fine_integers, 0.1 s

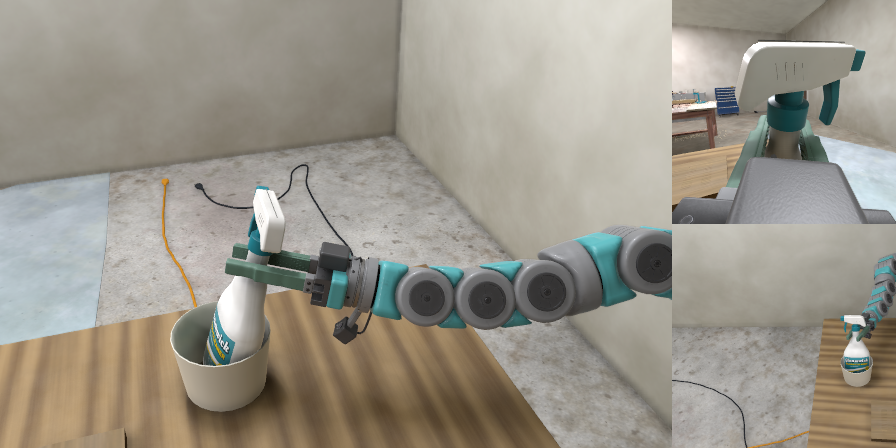R 737 -38 1023, 98 -3 18, 0 -99 -12, 31. Camera 570 597 1483, 6 -84 -53, -100 -7 0
73654,-3779,102330,-19638,1498,-23494,3067

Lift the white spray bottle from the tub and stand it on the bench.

73340,-3726,101723,-19606,1590,-23446,0
